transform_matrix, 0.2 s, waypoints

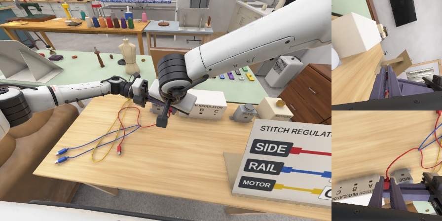R 469 21 991, 45 3 -89, 31 93 19, 15. L 502 16 995, -14 -97 -17, -16 -15 98, 7. Base. Head 6 48. Camera 148 8 1346, 66 7 -74, 11 -99 0
right matrix: -0.836 0.309 0.453 0.469 0.360 0.933 0.027 0.021 -0.414 0.186 -0.891 0.991; gripper: 0.015
left matrix: 0.977 -0.157 -0.144 0.502 -0.168 -0.151 -0.974 0.016 0.132 0.976 -0.174 0.995; gripper: 0.007
base: 0.000 0.000 0.000
head: 0.106 0.839

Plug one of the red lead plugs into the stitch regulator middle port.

right matrix: -0.836 0.308 0.453 0.469 0.359 0.933 0.028 0.021 -0.414 0.186 -0.891 0.991; gripper: 0.000
left matrix: 0.977 -0.157 -0.142 0.501 -0.166 -0.151 -0.975 0.016 0.132 0.976 -0.173 0.995; gripper: 0.027
